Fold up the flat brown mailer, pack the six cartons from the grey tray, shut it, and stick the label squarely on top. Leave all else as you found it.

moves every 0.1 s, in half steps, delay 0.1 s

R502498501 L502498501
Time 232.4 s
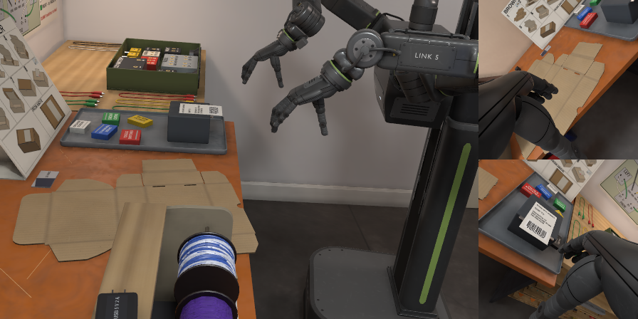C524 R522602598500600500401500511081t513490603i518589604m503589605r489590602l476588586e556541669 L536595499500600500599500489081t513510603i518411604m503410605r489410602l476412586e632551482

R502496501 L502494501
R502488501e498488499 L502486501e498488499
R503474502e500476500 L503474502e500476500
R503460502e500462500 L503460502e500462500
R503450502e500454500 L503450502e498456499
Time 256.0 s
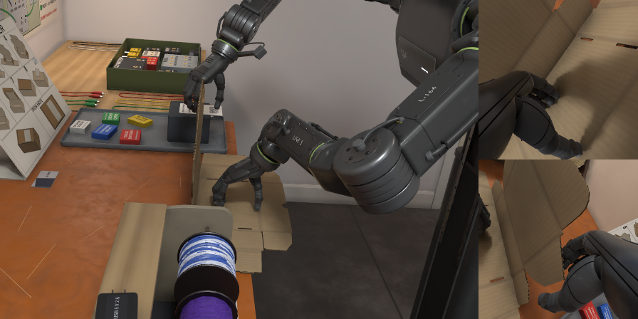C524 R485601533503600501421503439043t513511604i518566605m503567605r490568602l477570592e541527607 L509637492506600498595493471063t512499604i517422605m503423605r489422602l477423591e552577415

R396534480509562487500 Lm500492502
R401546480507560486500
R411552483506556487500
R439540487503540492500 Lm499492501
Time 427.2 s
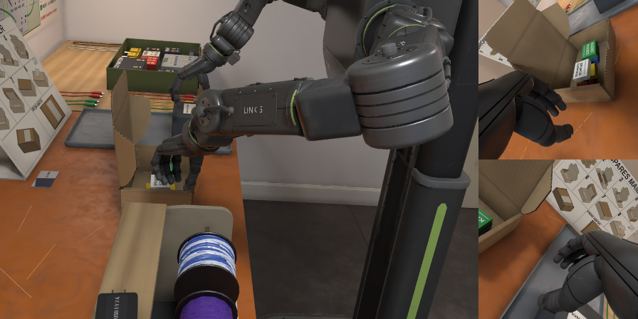C524 R475607566500600499401500488046t513510605i518568605m503569605r490569602l477571592e533540633 L481608457494600507568509427020t512477604i518445605m503444605r489444602l477442591e544540383

R489502663502510501500
R489504660502510501500
R491508657503508499500
R493516632503506499500
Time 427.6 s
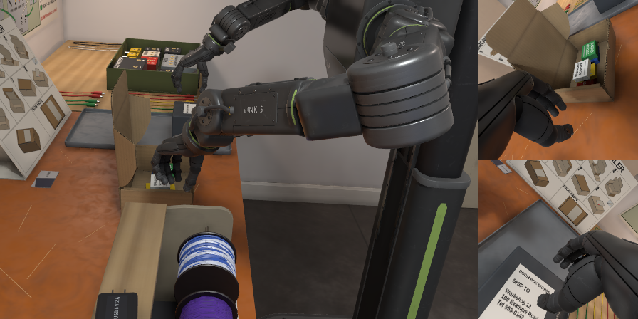C524 R473608591499600499400499494046t513510605i518568605m503569605r490569602l477571592e552544638 L481608456494600507568509427020t512477604i518445605m503444605r489444602l477442591e543540383

R496524598502506501500
R497538556
R500546526
R502536508
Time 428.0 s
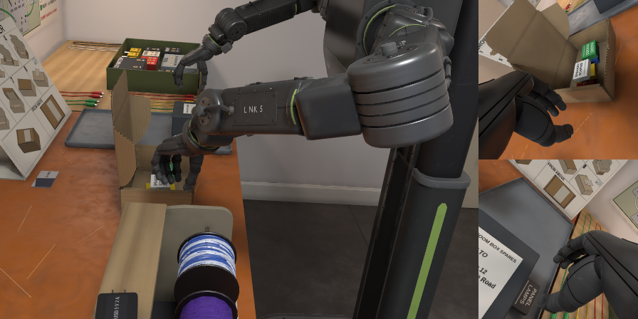C524 R472614607499600500400499497046t513510605i518568605m503569605r490569602l477571592e561546638 L481608457494600506568509427020t512477604i518445605m503444605r489444602l477442591e543540383

hold
R503502499500500500500
hold
R501498498
R501502498t500498500i500503500m500503500r500503500l500503500
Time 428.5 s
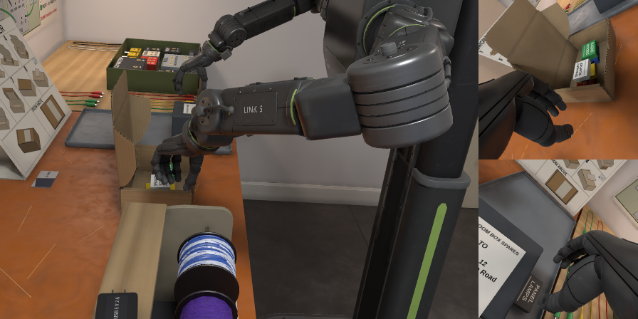C524 R472616608499600500400499497046t513510605i518568605m503569605r490569602l477571592e560546638 L481608457494600506568509427020t512477604i518445605m503444605r489444602l477442591e543540383

R503514502t500492500i500509500m500508500r500509500l500507499
R506530506500498500500t500488500i500512500m500512500r500512500l500509498
R506542506m500509500
R505550503l500504499
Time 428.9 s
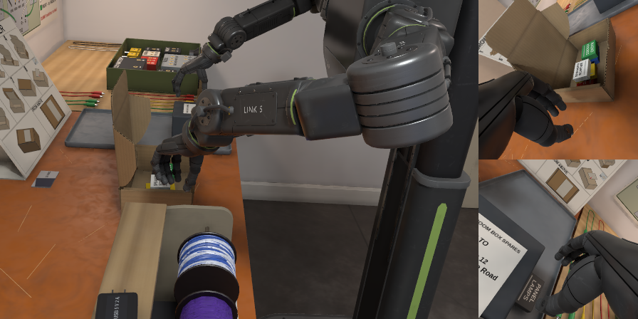C524 R473619608499600500400499496061t513503605i518577606m503576605r490577602l476578590e559546638 L481608456494600506568509427020t512477604i518445605m503444605r489444602l477442591e543540383

R502550501
R503550499
R500544500
R503540499
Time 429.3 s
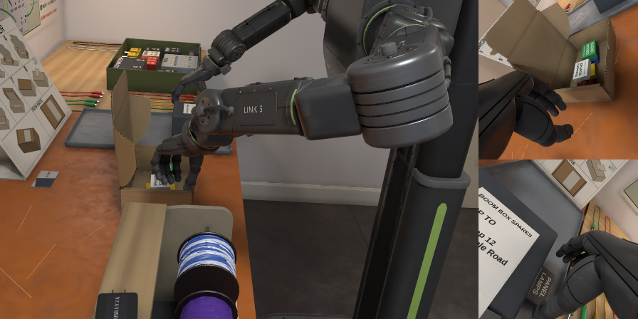C524 R473629609500600500400500496071t513497605i518581605m503581605r489581602l477580590e553546638 L481608457494600506568509427020t512477604i518445605m503444605r489444602l477442591e543540383

R501536498
R503534499
R501522498
R503510499
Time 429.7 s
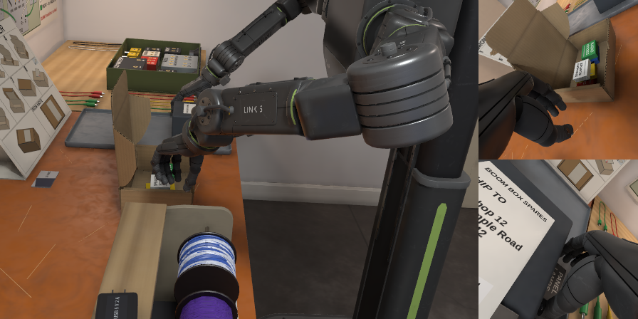C524 R473636609500600500400500496071t513497605i518581605m503581605r489581602l477580590e549546637 L481608457494600506568509427020t512477604i518445605m503444605r489444602l477442591e543540383

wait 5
R501498498
hold
hold
Rt500505500i500496500m500495500r500494500l500495502
hold
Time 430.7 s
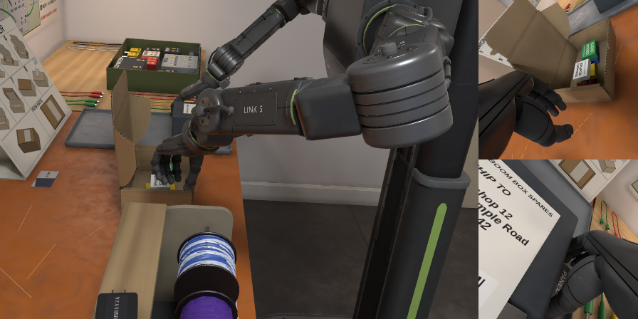C524 R473636608500600500400500496071t513497605i518581605m503581605r489581602l477580590e549546637 L481608457494600506568509427020t512477604i518445605m503444605r489444602l477442591e543540383

Rt500504500i500496500m500495500r500495500l500495502
Rt500504500i500496500m500495500r500495500l500495500
Rt500504500i500496500m500495500r500495500l500495500
Rt500504500i500496500m500495500r500495500
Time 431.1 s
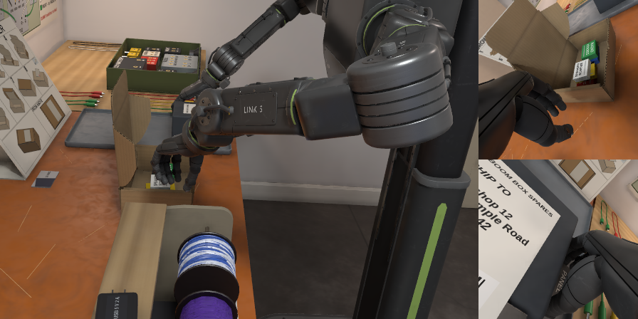C524 R473636608500600500400500496058t513504605i518575605m503574605r490573602l477572592e549546637 L481608457494600506568509427020t512477604i518445605m503444605r489444602l477442591e543540383

Rt500504500i500495500m500495500r500495500l500496500
Rt500504500m500495500r500495500l500495500
Rt500499500i500495500m500500499r500500501l500495500
Rt500501500i499500500m500499500r500500501l500499500
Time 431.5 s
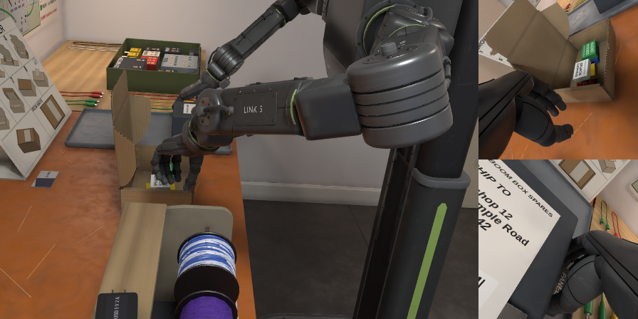C524 R473636608500600500400500496052t513505605i518571605m503570606r489569602l477567592e549546637 L481608457494600506568509427020t512477604i518445605m503444605r489444602l477442591e543540383

Rt500507500i500498500r500499500
Rt500514500i500496500m500497500
Rt500516499i500494499m500496499r500498499
Rt500514499i500493499m500495499
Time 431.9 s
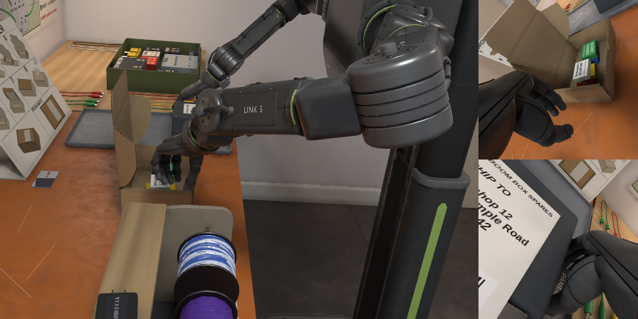C524 R473636608500600500400500496051t513506605i518570606m503570605r489569603l477566592e549546637 L481608457494600506568509427020t512477604i518445605m503444605r489444602l477442591e543540383

R503488499i500492499m500494499
R503466499
R501438498i500493500r500498500
R501416498t500514499m500495499
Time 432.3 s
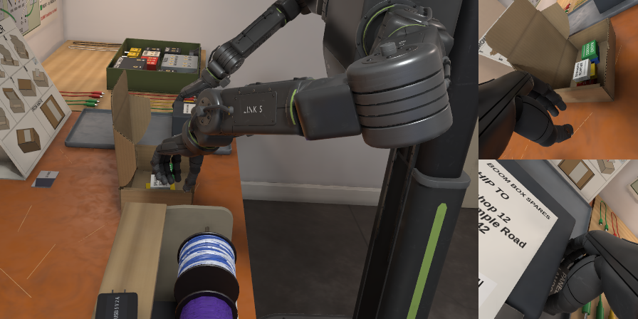C524 R473635608500600500400500496050t513507605i518570605m503569605r489569602l477566592e550546637 L481608457494600506568509427020t512477604i518445605m503444605r489444602l477442591e543540383

R503400499
R503392499
R503400492
R504422476500498500500
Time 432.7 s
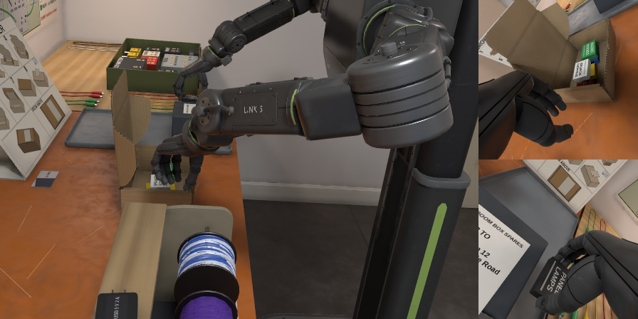C524 R473618608499600500400499496050t513507605i518570605m503569605r489568602l477566592e560545638 L481608457494600506568509427020t512477604i518445605m503444605r489444602l477442591e543540383

R505446441500496500500
R507468395500494500500
R510484361500492500500
R513494348500490500500
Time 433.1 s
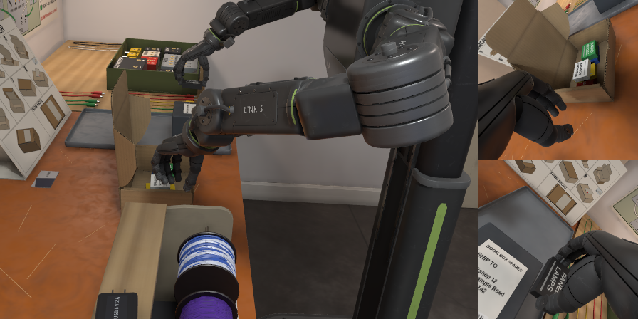C524 R473607599499600500400499494050t513507605i518570605m503569605r489568602l477566592e560545638 L481608457494600506568509427020t512477604i518445605m503444605r489444602l477442591e543540383

R513498348500490500500
R512500350498490499500
R513502348498492499500
R513502348498492499500e351504436
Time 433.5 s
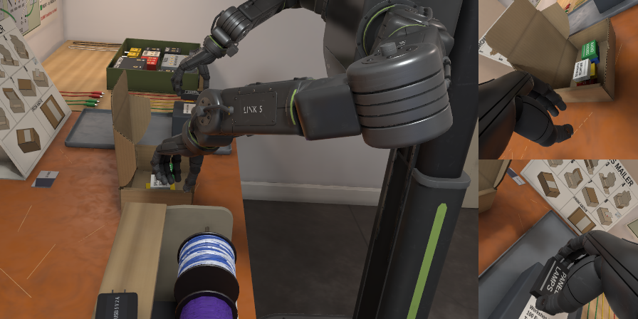C524 R475606573499600501401500488050t513507605i518570605m503569605r489568602l477566592e541544635 L481608456494600506568509427020t512477604i518445605m503444605r489444602l477442591e543540383

R513504348499492502500e348504418
R512506350499492502500
R510510349e356502377
R503514345498496499500e360482349
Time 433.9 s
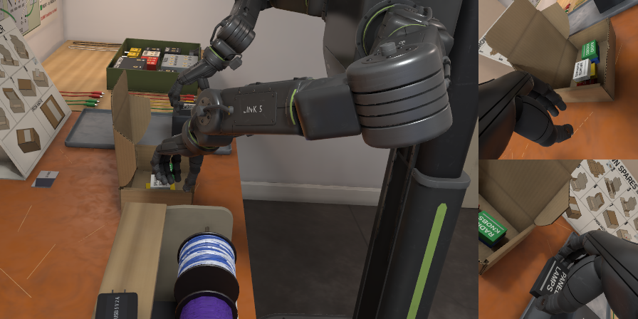C524 R477607546499600500401499484050t513507605i518570605m503569605r489568602l477566592e514544622 L481608456494600506568509427020t512477604i518445605m503444605r489444602l477442591e543540383

R489522359500496500500e382464340
R468532381e415476363
R456544414e450504398
R451556444t499514499r501498500e472528434
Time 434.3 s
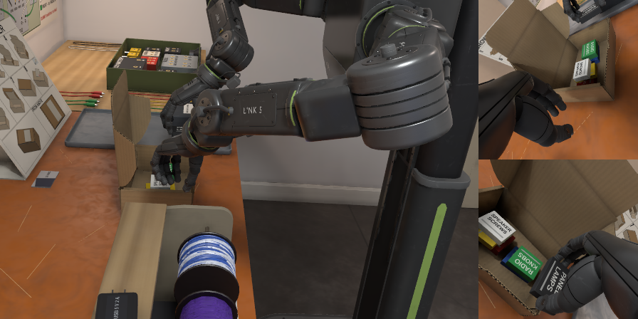C524 R475611520500600501402500482050t513507605i518570605m503569605r489568602l477566592e493541596 L481609456494600506568509427020t512477604i518445605m503444605r489444602l477442591e544540383

R458562470e485538457
R472560489e494538480
R484552499e499536490
R493540503e501526496
